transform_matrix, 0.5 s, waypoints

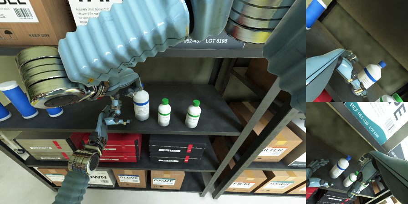R 456 130 258, 16 -8 -98, 95 -25 18, 72, tips 16 23 126, 16 156 127, 7 69 81, -9 63 72, -21 61 62. L 540 192 111, 58 -81 -7, -81 -58 -5, 108, tips 16 -23 126, 25 -156 128, 7 -155 127, -11 -156 122, -27 -154 105. Camera 121 9 493, 80 8 -60, 10 -99 0
right matrix: 0.259 0.953 0.161 0.456 0.965 -0.248 -0.081 0.130 -0.037 0.176 -0.984 0.258; gripper: 0.072; thumb: 0.016 0.023 0.126; index: 0.016 0.156 0.127; middle: 0.007 0.069 0.081; ring: -0.009 0.063 0.072; little: -0.021 0.061 0.062
left matrix: 0.001 -0.813 0.583 0.540 -0.088 -0.580 -0.810 0.192 0.996 -0.050 -0.072 0.111; gripper: 0.108; thumb: 0.016 -0.023 0.126; index: 0.025 -0.156 0.128; middle: 0.007 -0.155 0.127; ring: -0.011 -0.156 0.122; little: -0.027 -0.154 0.105

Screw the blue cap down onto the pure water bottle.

done
